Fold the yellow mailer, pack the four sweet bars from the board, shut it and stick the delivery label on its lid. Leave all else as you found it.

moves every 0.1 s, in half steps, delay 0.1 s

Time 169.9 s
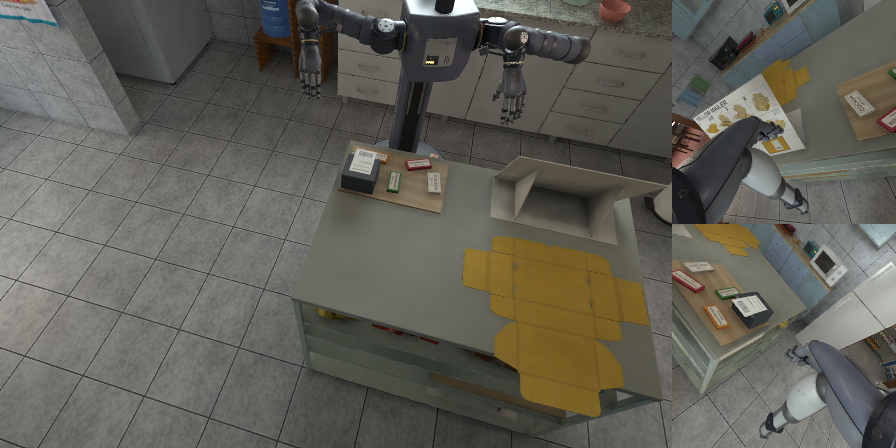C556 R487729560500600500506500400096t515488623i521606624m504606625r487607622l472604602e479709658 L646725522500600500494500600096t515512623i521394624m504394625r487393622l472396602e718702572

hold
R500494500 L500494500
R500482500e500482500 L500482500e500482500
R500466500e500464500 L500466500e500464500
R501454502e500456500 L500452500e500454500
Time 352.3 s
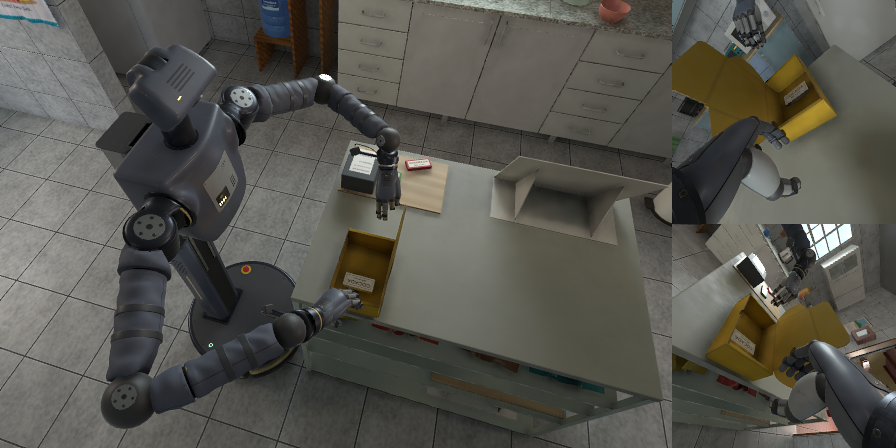C556 R507743346542590503547476585039t515520624i521574625m504574625r487575621l473577609e408695286 L545757445514599496511502599052t515487625i524420626m506420625r490460566l478461559e492708530

L543508587501490496500
L547508593503490495500e477484528
L549510594502490493500e482486522
L550508591502490493500e482490518
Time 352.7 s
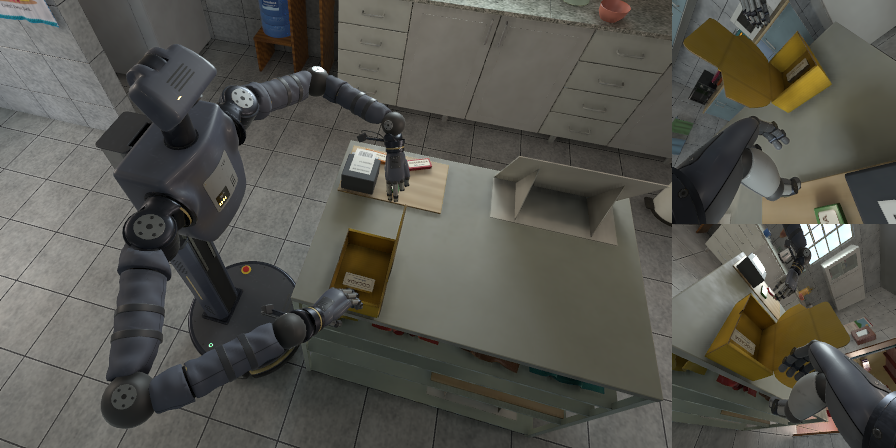C556 R507743346543590503547476585039t515520624i521574625m504574625r487575621l473577609e408694286 L555758465519598498503501600052t515487625i524420626m506420625r490460566l478461559e487706536

L548510592502490493500e489496512
L551510593502490493500e492496509
L551512593502490493500
L552510591502488491500
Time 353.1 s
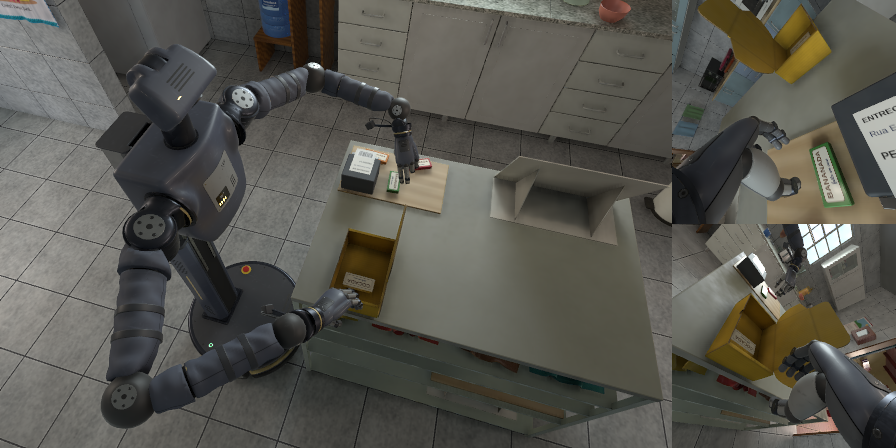C556 R507743346542590502547476585039t515520624i521574625m504574625r487575621l473577609e408695286 L565760483523597501496500600052t515487625i524420626m506420625r490460566l478461559e485705538

L552512589502488491500
L549512586502490491500
L543508573502492493500
L534506559502494493500
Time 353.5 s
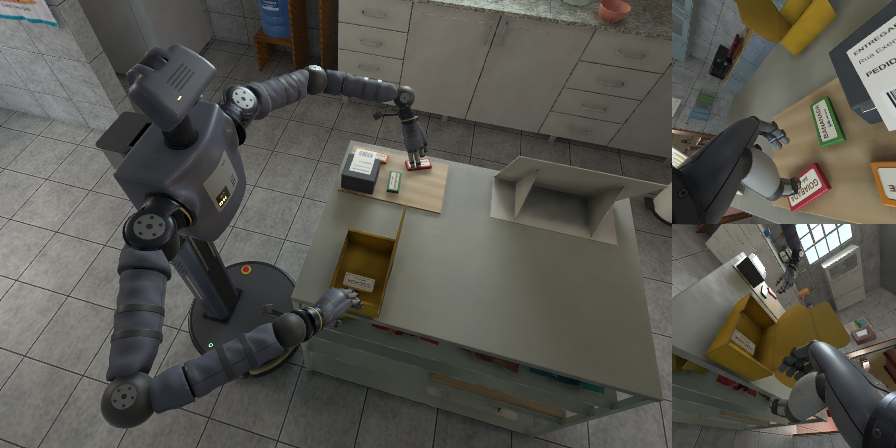C556 R507743346543590502547476585039t515520624i521574625m504574625r487575621l473577609e408695286 L577763504529596504488500599052t515487625i524420626m506420625r490460566l478461559e487707536

L520504534501496496500
hold
hold
hold
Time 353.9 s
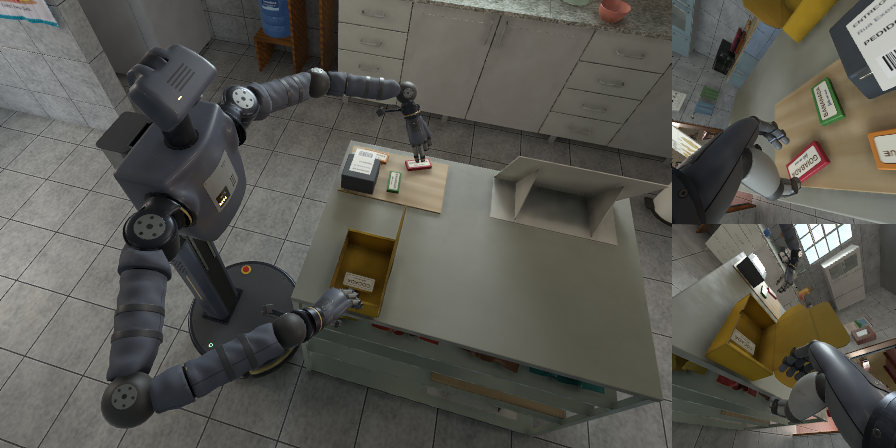C556 R507743346542590502547476585039t515520624i521574625m504574625r487575621l473577609e408695286 L580764509530595504486500599052t515487625i524420626m506420625r490460566l478461559e488707534

L502518499t500504500i500496500m500495500
L504536501t500506500i500494500m500493500
L504540501
L502534501
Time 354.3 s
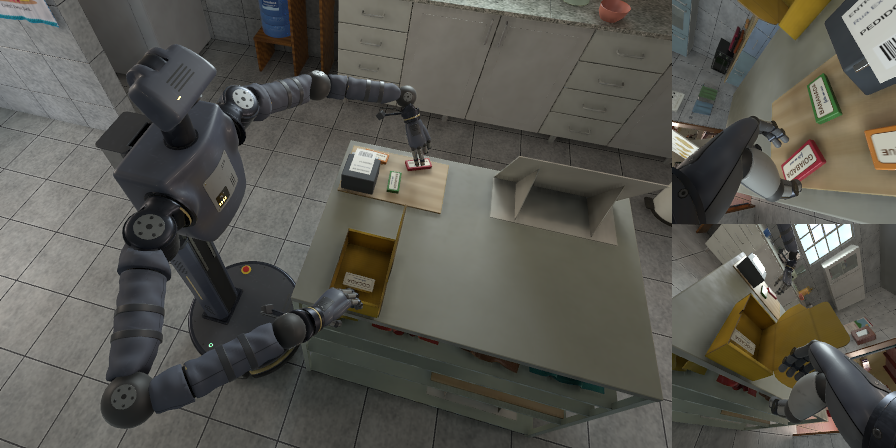C556 R507743346542591502547476585039t515520624i521574625m504574625r487575621l473577609e408695286 L581769509530595504486500599062t515492625i524415626m506414625r490460566l478461559e489710532

L500530500e506506492
L500526500
L500524500
L499524498
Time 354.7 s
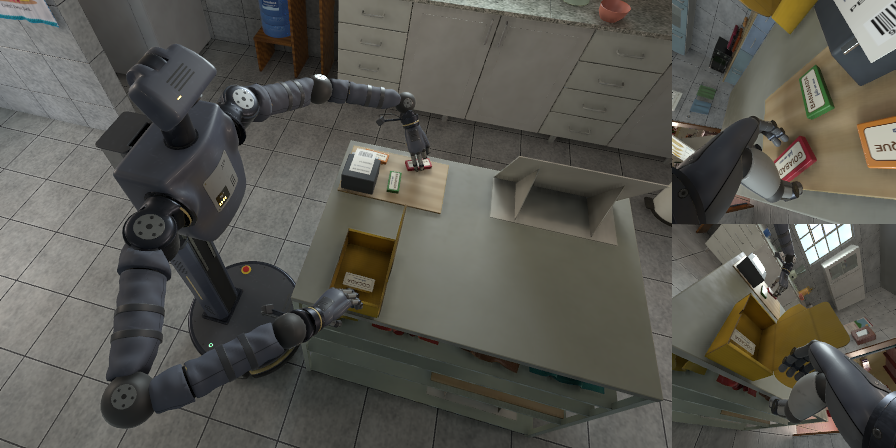C556 R507743346543590502547476585039t515520624i521574625m504574625r487575621l473577609e408694286 L581775509530595504486500599064t515493625i524414626m506413625r490460566l478461559e490711531

L500514500
hold
Li500499500
hold
Lt500497500i500503500m500504500
Li500504500m500505500
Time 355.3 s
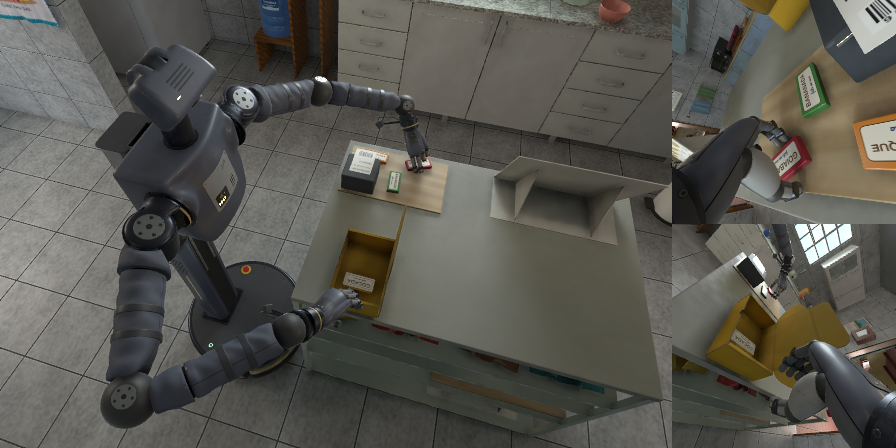C556 R507743346543590503547476585039t515520624i521574625m504574625r487575621l473577609e408694286 L581777509531595504486501599063t515492625i524414626m506414625r490460566l478461559e490713530

Lt500497500i500505500m500505500
Lt500497500m500505500
Lt500497500i500505500m500505500
Lt500497500m500505500
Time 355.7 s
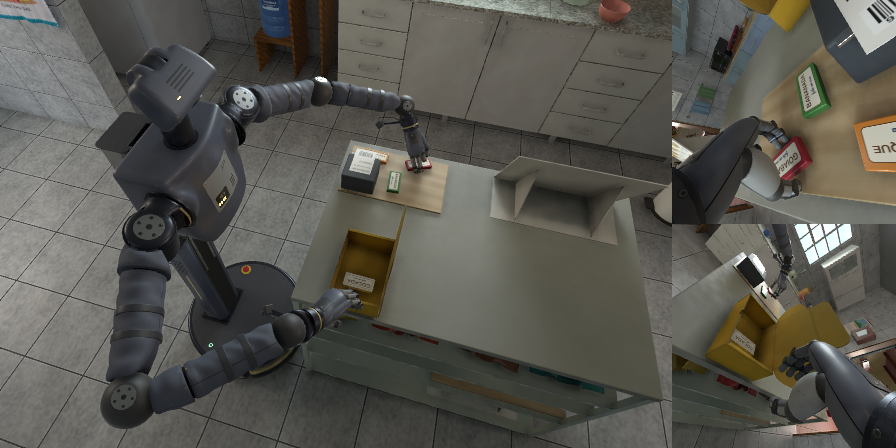C556 R507743346543590503547476585039t515520624i521574625m504574625r487575621l473577609e408694286 L581777508531595504486501599056t515489625i524416625m506420625r490460566l478461559e490713530

Lt500496500m500505500
Li500505500m500505500
Lt500496500m500505500
Lt500496500m500505500
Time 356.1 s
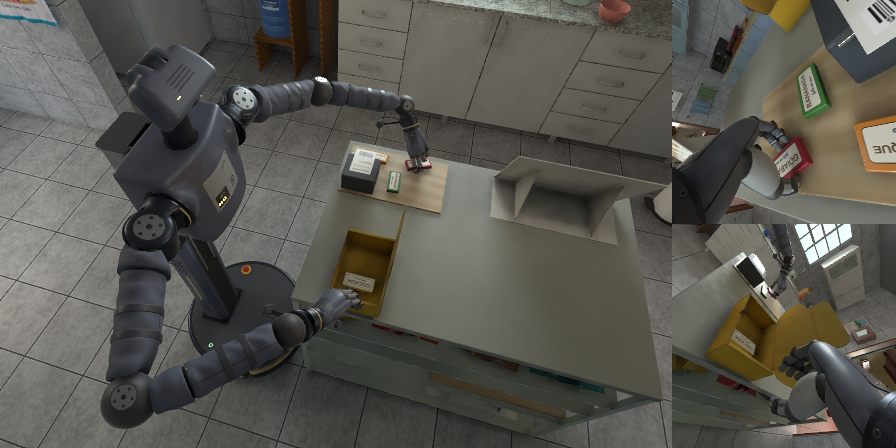C556 R507743346543590503547476585039t515520624i521574625m504574625r487575621l473577609e408694286 L581777508531595504486501599049t515485625i524416626m506426626r490460566l478461559e490713530

Lt500501500i500505500m500501500
hold
hold
Lt500498499i500500499m500502499
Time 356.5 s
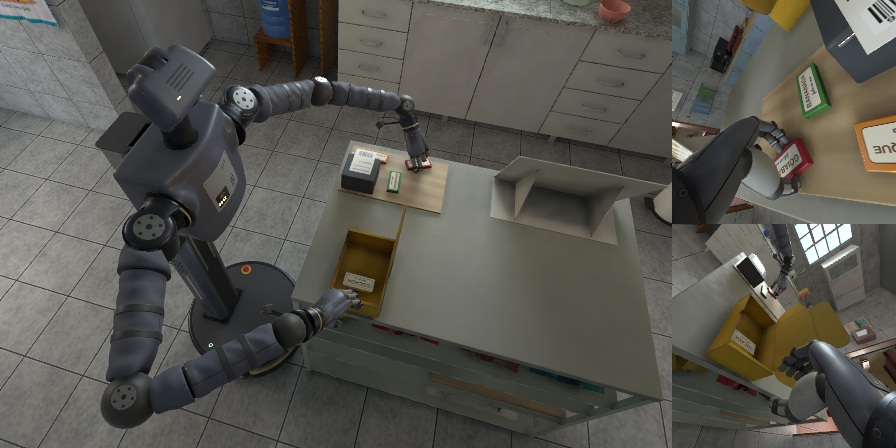C556 R507743346543590503547476585039t515520624i521574625m504574625r487575621l473577609e408694286 L581777508531595504486501599049t515486625i524418626m506427626r490460566l478461559e490713530

Lt500493499i500503500m500504499r500500499
Lt501489499i500505500m500506499r500500497l501500497
Lt500488499i500507500m500507498
Li500508500m500508498r500500497
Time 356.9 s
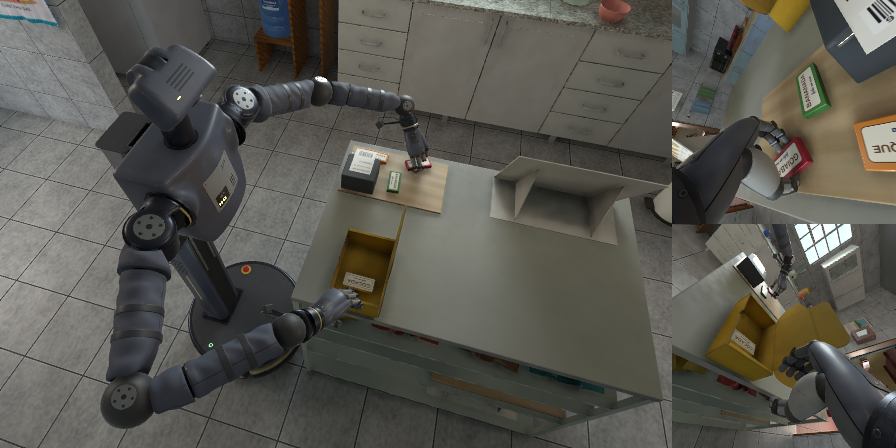C556 R507743346543590503547476585039t515520624i521574625m504574625r487575621l473577609e408694286 L581777509531595504486501599045t516483624i524418625m506427626r490460564l479461558e490713530

Lt499490498m500510497r500500497l501500498
Lt499489498l500500498
Lr500500497l500500498
L499500504r500500497l500500498
L499482504
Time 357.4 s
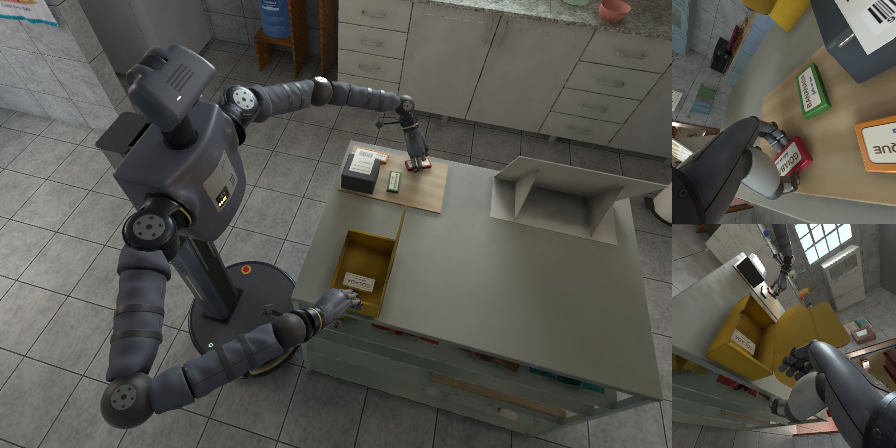C556 R507743346543590503547476585039t515520624i521574625m504574625r487575621l473577609e408694286 L581777509531595504486501599042t516482624i524422626m507427626r490460559l479461554e490713530

L500462500i500502499m499511497r500499498l500499498
L495460489500502500500t499490498i500501499m499510497
L487470477500506500500
L475478457498508501500t499490499m500510497r500499499l500499499
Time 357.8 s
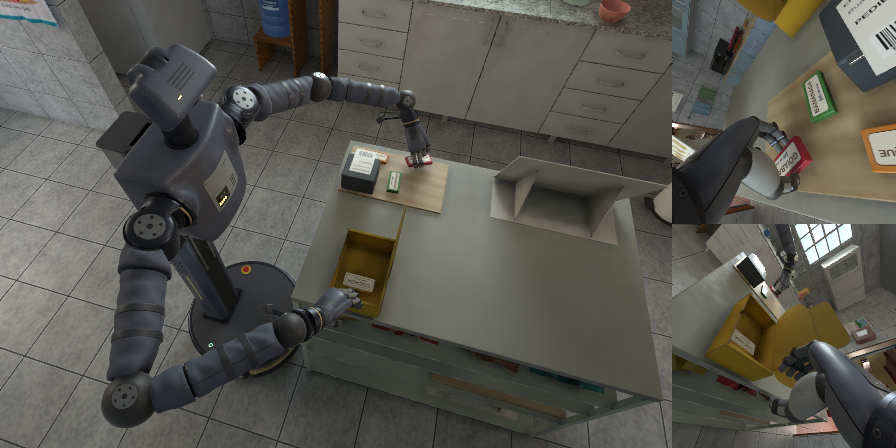C556 R507743346542590502547476585039t515520624i521574625m504574625r487575621l473577609e408694286 L579770507530595504488500599041t516482624i524425625m506427626r490459558l479460552e489710533

L465484438496510501500
L454484422497512503500
L444482412499514502500r499499499l500499499e483484520
L442478411498512501500
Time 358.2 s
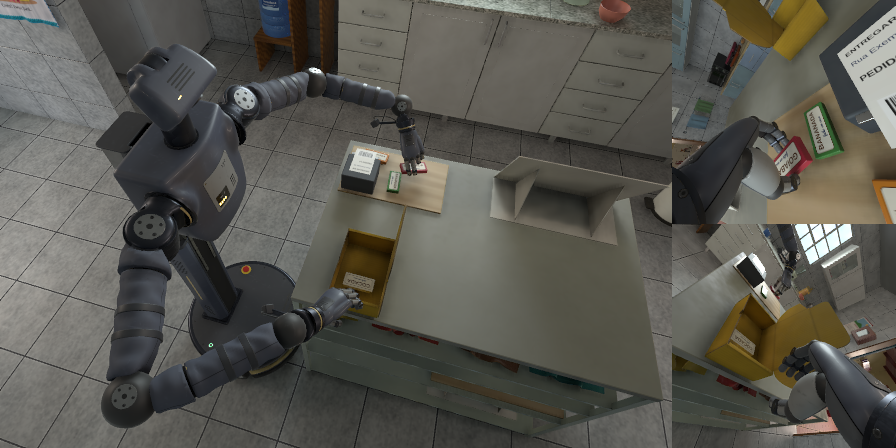C556 R507743346542591502547476585039t515520624i521574625m504574625r487575621l473577609e408694286 L571767493529596500495501600041t516482625i524425625m506427626r490459557l478459551e485709536

L439478410498512499500
L439480410498512501500
L439478410498510501500
L441478409498508499500
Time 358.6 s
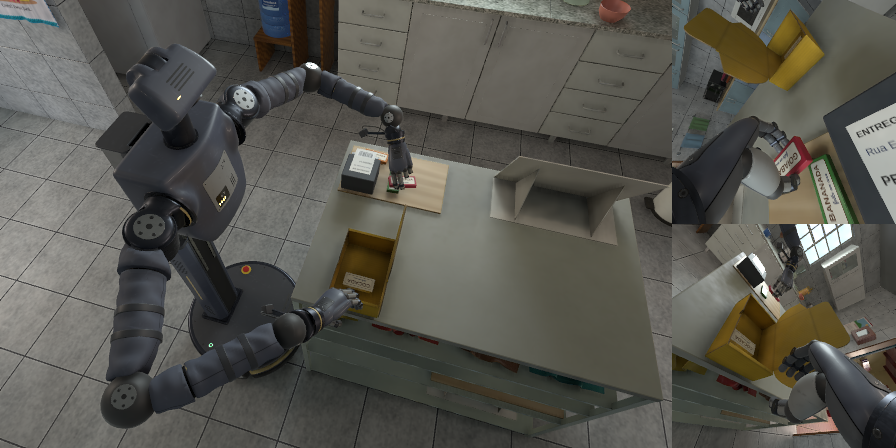C556 R507743346542591502547476585039t515520624i521574625m504574625r487575621l473577609e408694286 L558762473529596497504502600041t516482625i524425625m506427626r490458556l478458551e482706539

L441480409498508499500
L441482407498510499500t498490498r500499500e517500487
L445482406499510498500
L448484409500508500500
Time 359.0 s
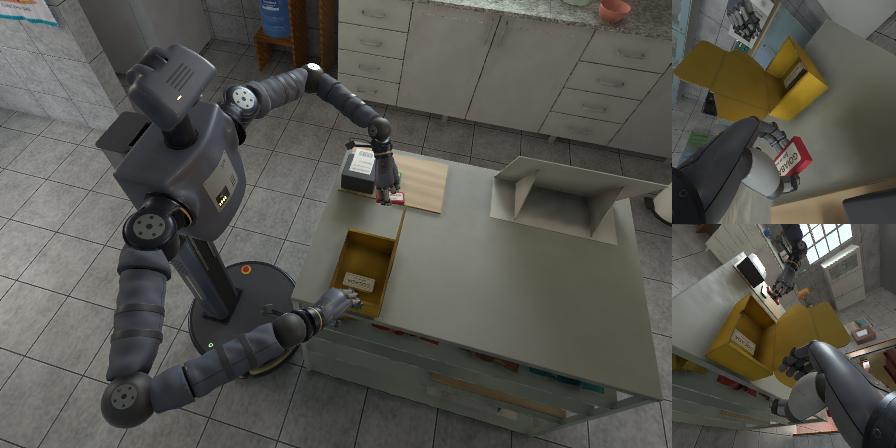C556 R507743346542591502547476585039t515520624i521574625m504574625r487575621l473577609e408694286 L545758452530595494511503599041t515482624i524425625m506427626r490458556l478458551e484706538

L452486410500508500500
L457488413500510500500
L462490413500510500500
L466492414501508498500
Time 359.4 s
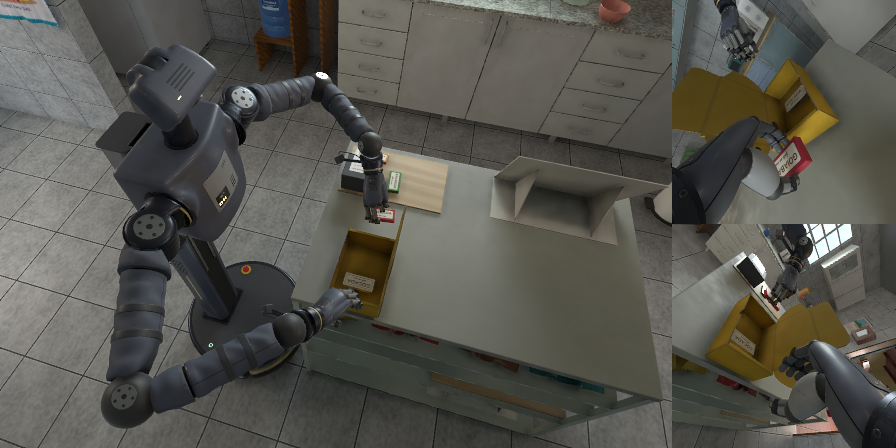C556 R507743346542590502547476585039t515520624i521574625m504574625r487575621l473577609e408694286 L535755432530595492517503598041t515482624i524425625m506427626r490457556l478458551e491709531

L471496417502508499500
L478498419502510499500e538514439
L484500425502510499500e535508437
L490502432500510500500e530508441
